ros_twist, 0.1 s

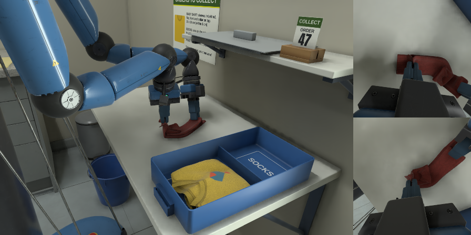R 402 42 886, 4 20 -98, 100 -7 3, 3. L 536 92 850, 0 -38 -92, -81 -54 22, 4. Base. Camera 222 -693 1257, 26 86 -44, 96 -29 1

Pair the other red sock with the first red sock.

right_twist: {linear: {x: 0.049, y: -0.010, z: -0.016}, angular: {x: 0.10, y: -0.17, z: 0.23}}
right_gripper: {position: 0.003}
left_twist: {linear: {x: 0.000, y: 0.000, z: 0.000}, angular: {x: 0.00, y: 0.00, z: 0.00}}
left_gripper: {position: 0.003}
cmd_vel: {linear: {x: 0.000, y: 0.000}, angular: {z: 0.00}}
